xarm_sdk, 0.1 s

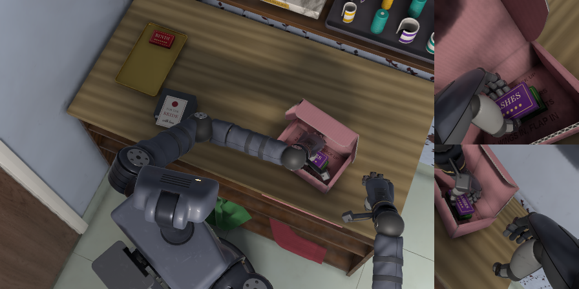R 554 -226 176, 12 12 -99, 71 69 17, 52, tips 15 13 124, 21 80 125, 4 81 125, -12 81 121, -28 83 109. L 578 -4 45, 6 1 -100, -98 -16 -6, 50, tips 15 -13 125, 21 -78 125, 4 -78 125, -12 -79 121, -27 -74 109. Base. Camera -53 -334 1749, 23 31 -92, 74 -67 -4
right.set_servo_cartesian([554.1, -225.7, 176.5, 170.2, 0.0, 134.2])
right.set_gripper_position(462)
right.move_thumb(14.8, 13.4, 124.4)
right.move_index(21.3, 80.3, 125.3)
right.move_middle(4.0, 80.6, 125.3)
right.move_ring(-12.5, 80.7, 121.3)
right.move_little(-27.6, 83.1, 109.4)
left.set_servo_cartesian([578.4, -3.9, 45.5, -176.3, 0.2, -80.5])
left.set_gripper_position(444)
left.move_thumb(15.5, -12.8, 124.5)
left.move_index(21.1, -77.7, 125.0)
left.move_middle(3.7, -78.2, 125.2)
left.move_ring(-12.4, -78.9, 121.5)
left.move_little(-27.5, -74.4, 109.2)
base.move(0.0, 0.0, 0.0)

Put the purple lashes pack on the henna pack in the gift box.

right.set_servo_cartesian([554.0, -225.4, 176.7, 170.2, 0.0, 134.2])
right.set_gripper_position(466)
right.move_thumb(14.9, 13.0, 124.4)
right.move_index(21.4, 81.0, 125.2)
right.move_middle(4.0, 80.5, 125.2)
right.move_ring(-12.5, 80.5, 121.3)
right.move_little(-27.6, 83.1, 108.6)
left.set_servo_cartesian([578.0, -3.2, 37.3, -176.2, 0.0, -80.5])
left.set_gripper_position(313)
left.move_thumb(15.5, -15.9, 124.5)
left.move_index(21.1, -75.7, 125.0)
left.move_middle(3.7, -77.2, 125.2)
left.move_ring(-11.9, -77.2, 121.0)
left.move_little(-27.5, -74.2, 109.2)
